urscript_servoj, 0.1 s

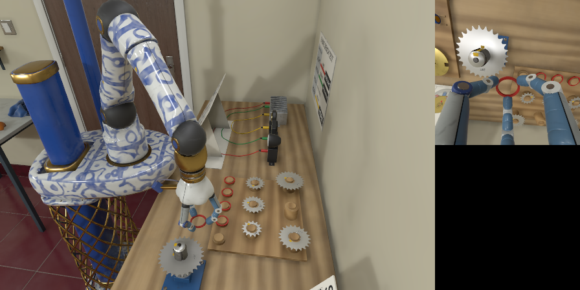R joints 51 24 1 111 0 45 -108, 331 -328 985, 1 0 -100, 53 85 0, 37, tips 0 -26 146, 24 13 146, -23 14 146. Torso joints 585. Base. Camera 403 -838 1553, -2 84 -55, 100 0 -3
servoj([0.8963, 0.4134, 0.0186, 1.9412, -0.0071, 0.7789, -1.8874])
rq_move(189)
set_thumb([0.000, -0.026, 0.146])
set_index([0.024, 0.013, 0.146])
set_middle([-0.023, 0.014, 0.146])
set_torso([0.585])
set_base([0.000, 0.000, 0.0000])

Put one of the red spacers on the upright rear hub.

servoj([0.9859, 0.4272, 0.0036, 1.8879, -0.0015, 0.8215, -1.9948])
rq_move(216)
set_thumb([0.000, -0.013, 0.141])
set_index([0.006, 0.003, 0.138])
set_middle([-0.006, 0.004, 0.138])
